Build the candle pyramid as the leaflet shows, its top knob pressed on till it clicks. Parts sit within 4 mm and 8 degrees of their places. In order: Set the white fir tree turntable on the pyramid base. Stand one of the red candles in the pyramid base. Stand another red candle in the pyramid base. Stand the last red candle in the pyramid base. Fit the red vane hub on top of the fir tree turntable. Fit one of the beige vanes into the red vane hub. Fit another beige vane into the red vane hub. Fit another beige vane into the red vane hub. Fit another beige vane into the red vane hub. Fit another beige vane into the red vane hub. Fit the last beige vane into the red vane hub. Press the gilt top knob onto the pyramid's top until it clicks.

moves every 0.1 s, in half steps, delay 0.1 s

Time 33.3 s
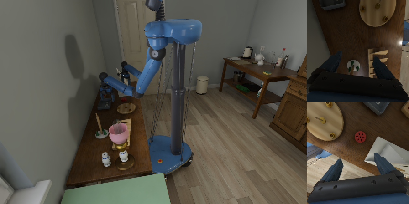C530 R410683663495600500422497562094e478651625 L387672551494599509598508481094e462642522

hold
R498500488500492500500 L500498484500496502500
R494502470498480502460 L500496460502490504500
R490506450496466502460 L495494432502484506500
R483510432496452502460 L489490408504478510500
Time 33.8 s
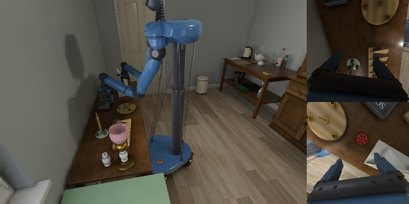C530 R409684658495600498416497554094e478651624 L387672546492599510599510486094e463642520

R479514420496446504500 L485486396504476512500
R479516416496444504470 L485484392502474512500
R479518418496444504500 L485480390500474512500
R479518418494444504500 L485478390500474512500
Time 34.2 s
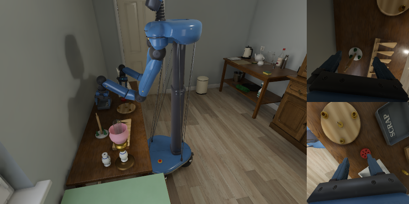C530 R404687641494600493401495516054e480651621 L384669523481598510598518505094e467645512

R479518418494442504500 L485474392500474514500
R481520420496442504500 L487474392500474514500
R481520422496444502500 L489472392498476514500
R483518424496444500500 L491470390496476516500
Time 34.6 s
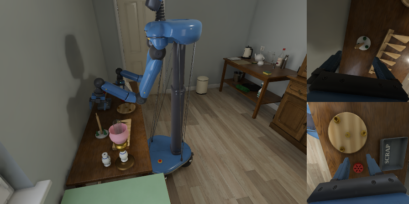C530 R400692623496599488404493472050e479651618 L381663498470595505593528524094e468646505

R485518428496444500500 L493466390496476516500
R487518432496444500500 L495466392496476514500
R489516436496444500500 L497462394496478514500
R490514438496442498500 L501460394494478514500
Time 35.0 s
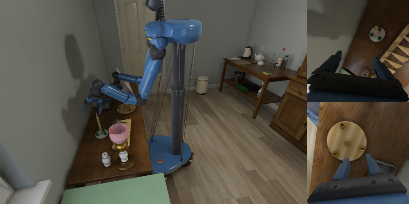C530 R397696607502599485425492434050e475651616 L379656474459591497583539539094e468645498

R492512442498442496500 L507456396492478512500
R494510446498444496500 L513454396492480512500
R496508448500444496500 L521450398494480512500
R498506450500444494500 L529450404494478510500
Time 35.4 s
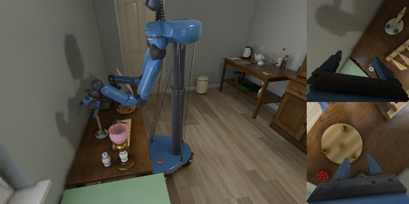C530 R395698595511598487460493409050e468649613 L381646451452586485572549549094e467643490

R498504454502444494500 L539448408492478508500
R498504456504444494500 L551450414492480508500
R498502458504444494500 L565454421494478508500
R498500460504444494500 L577458427494478506500
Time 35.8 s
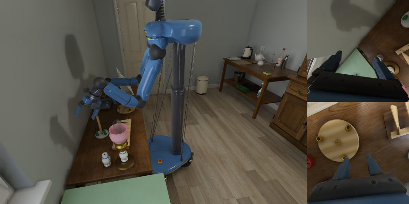C530 R394700584520598496502496400050e461646607 L391635431449582473560556558094e468641483

R498498460504444494500 L588464437494478504500
R498496462506444494500 L596472447494476504500
R498496464508444494500 L602480455496476502500
R498496466508444494500 L606486463496476502500
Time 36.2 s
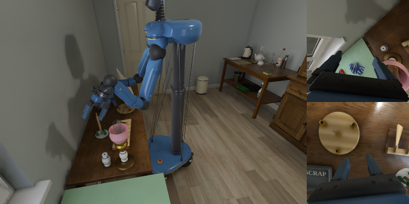C530 R394699576524597510544499410050e455642601 L411628418452579461547560565094e474642478

R498496474506460496500 L580492475496482502500
R500498490504482498500 L534498490498490500500
L504500500
R498500502
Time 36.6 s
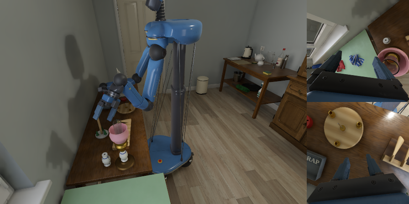C530 R393699571523595520564501423050e452640595 L425626413455577455539562568094e480645478

L498500502
hold
hold
L502500498
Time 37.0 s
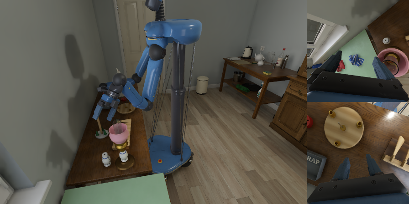C530 R393699572523595520564500423050e451639595 L424627414456578455539562568094e480645479

R502500500
L500498500
hold
hold
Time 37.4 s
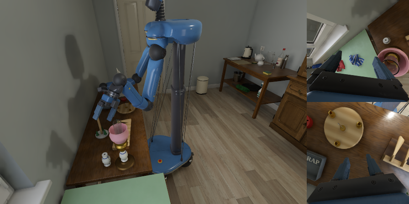C530 R393699571523595520564501423050e452640595 L424627413456578455539562568094e480644478

R498496486504478498500 L548500490500490500500
R496494472508454496500 L596500481498478500500
R496492464510444496500 L616504479498472500500
R498490464510442496500 L618506479498472500500
